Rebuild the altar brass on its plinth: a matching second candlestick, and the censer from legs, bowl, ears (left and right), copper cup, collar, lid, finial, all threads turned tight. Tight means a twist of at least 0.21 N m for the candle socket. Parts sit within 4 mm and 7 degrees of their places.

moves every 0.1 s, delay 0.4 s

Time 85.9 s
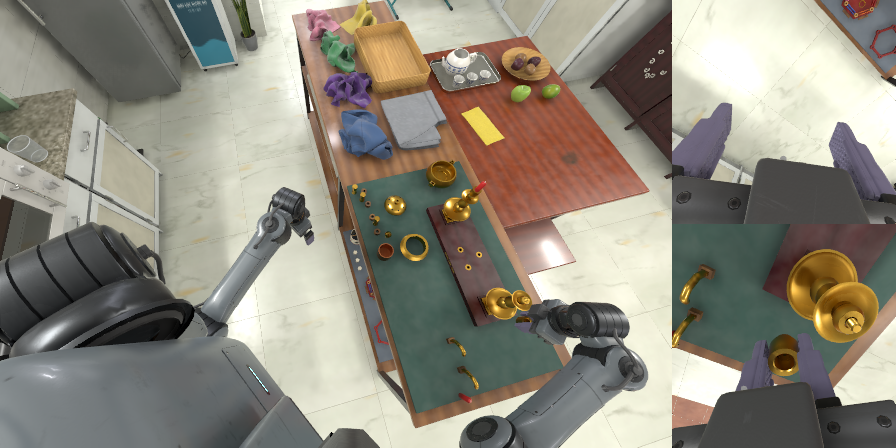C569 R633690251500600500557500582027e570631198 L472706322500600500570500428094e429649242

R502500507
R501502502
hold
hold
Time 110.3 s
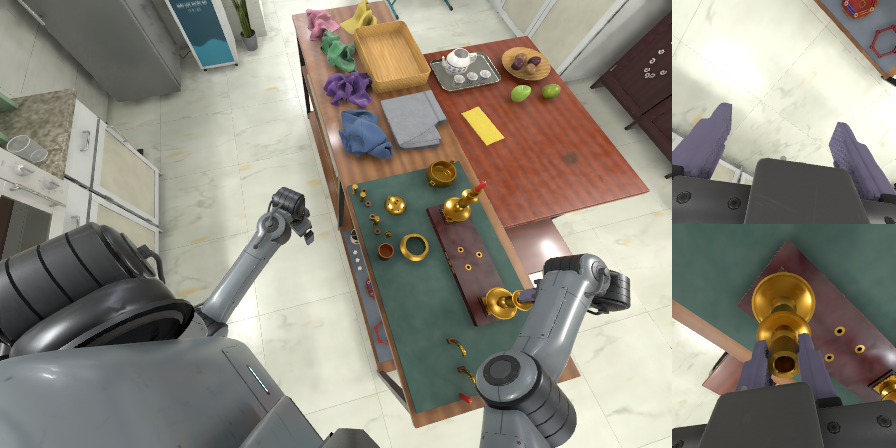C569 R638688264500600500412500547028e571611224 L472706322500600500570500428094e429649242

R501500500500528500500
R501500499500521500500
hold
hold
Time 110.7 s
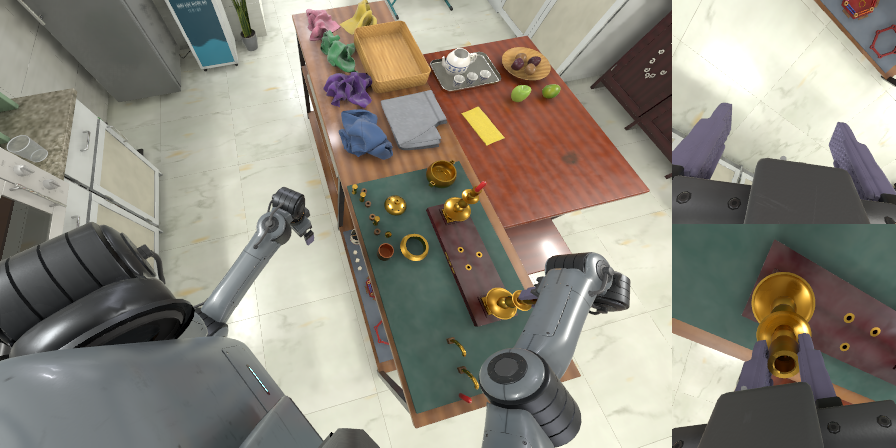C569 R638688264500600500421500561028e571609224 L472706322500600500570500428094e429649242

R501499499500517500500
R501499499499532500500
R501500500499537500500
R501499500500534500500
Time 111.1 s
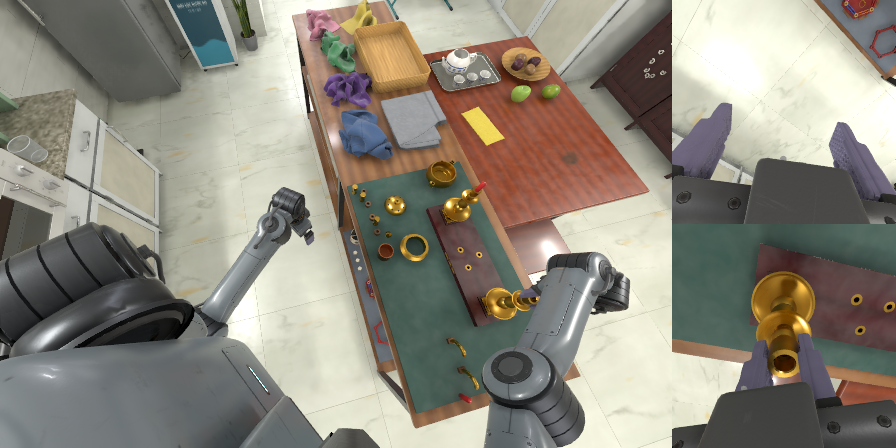C569 R638689264500600500440500580028e572608225 L472706322500600500570500428094e429649242

R499499499500521500500
hold
hold
hold
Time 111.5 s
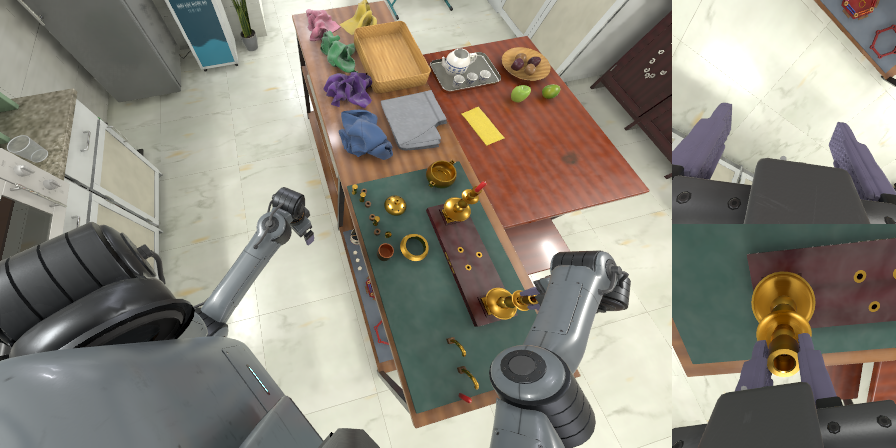C569 R639689264500600500474500597028e573605226 L472706322500600500570500428094e429649242

hold
R501499500500501500512
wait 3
R500500500
hold
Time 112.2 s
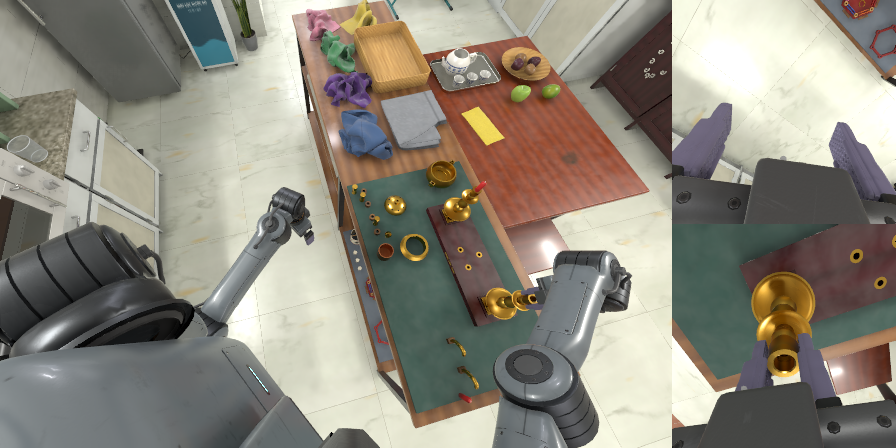C569 R638688264500600500492500600028e574604226 L472706322500600500570500428094e429649242

R499498500
R499492500
R492489500500498500500
R480491500500495500500
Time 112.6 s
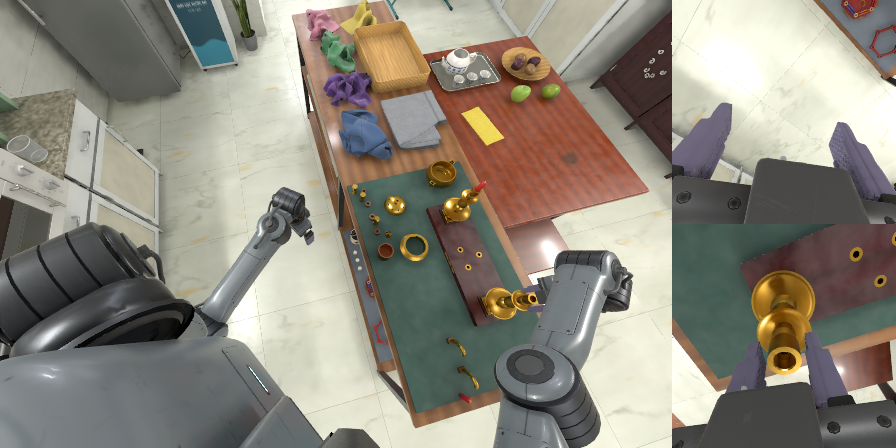C569 R639688264500600500493500600040e574604226 L472706322500600500570500428094e429649242

R475496500500493500500
R481499499500492500500
R492499498500492499500e493519491
R493500499499492500500e498527479
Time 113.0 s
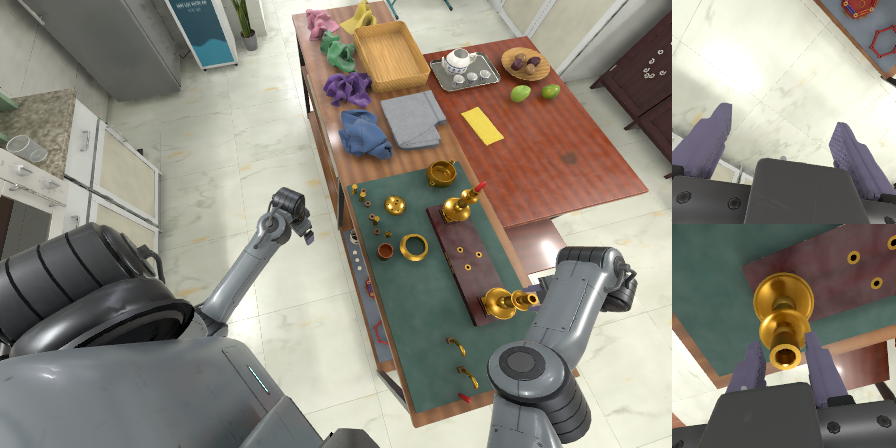C569 R636685264500600500491500600040e572605227 L472706322500600500570500428094e429649242

R488502499499491501500e499526477
R487502499500491501500e498521481
R489501500500491500500e499517483
R486501499500486500493e500519477
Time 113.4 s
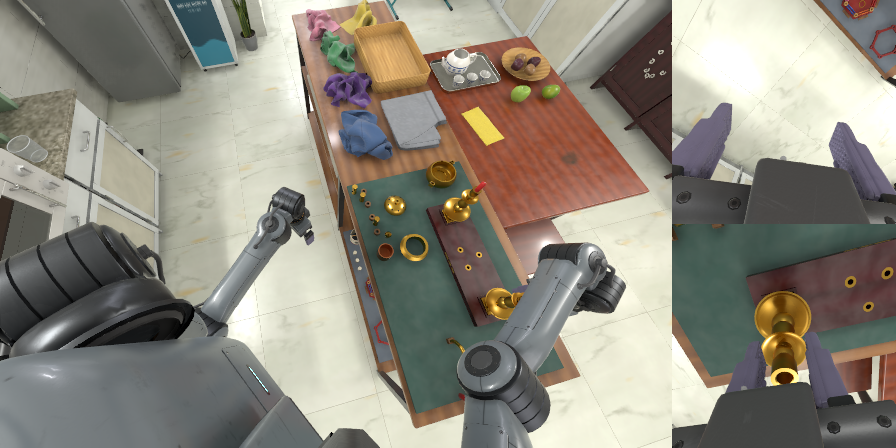C569 R629684264501600500479500598040e564613227 L472706322500600500570500428094e429649242

R477502497500476500500e500527465
R471506492500468501500e496532455
R470509487500465501500e488533454
R475510482501465501500e481529458
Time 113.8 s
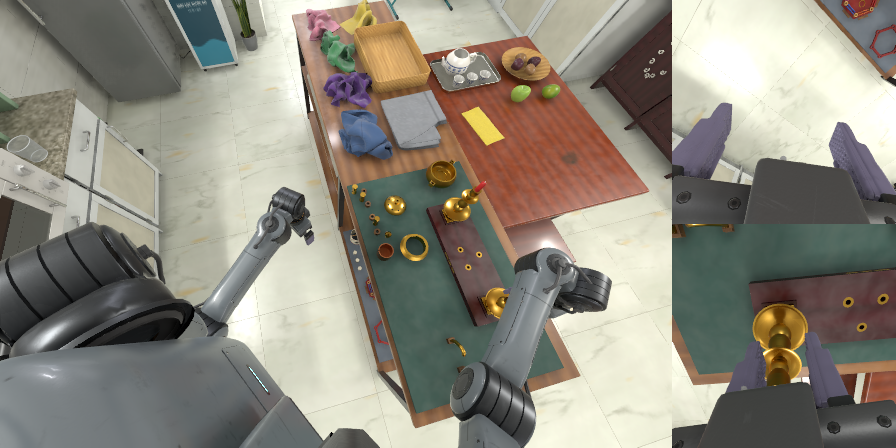C569 R624684264501600500464501593040e564622218 L472706322500600500570500428094e429649242

R481512478501465500500e479523464
R486514475500465500500e479518469
R491515473500466500500e480515473
R495515472500466500500
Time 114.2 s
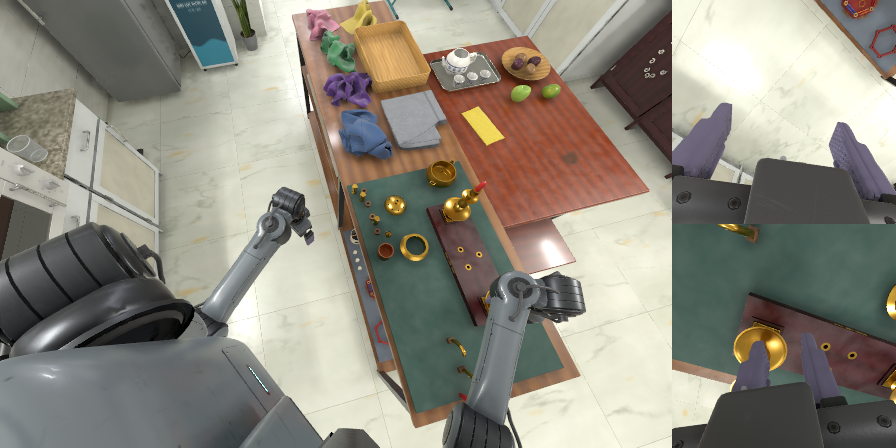C569 R612687260500600500425501566033e562635201 L472706322500600500570500428094e429649242

R497515471500466500500
R498515471500466500500
R498516471500465500500
R498516472500465500500
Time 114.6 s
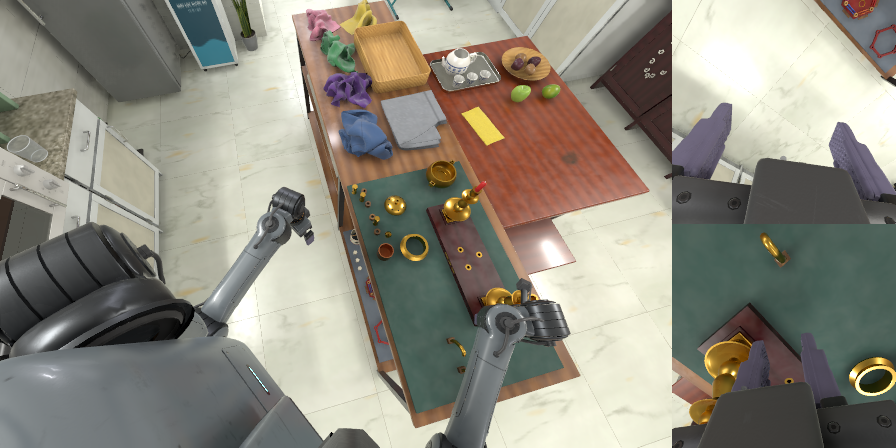C569 R606693248500600500402500518033e553644186 L472706322500600500570500428094e429649242

R498516472500466500500
R498515471500466500500
R498515471500465500500
R498515471500465500500
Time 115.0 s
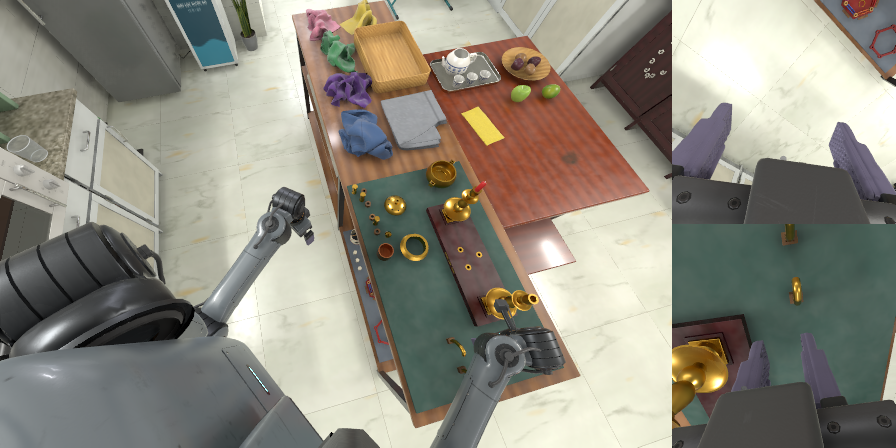C569 R605700235500600500406500465033e543648177 L472706322500600500570500428094e429649242

R498515472500465500500
R498516472500465500500
R498516471500466500500
R498515471500466500500
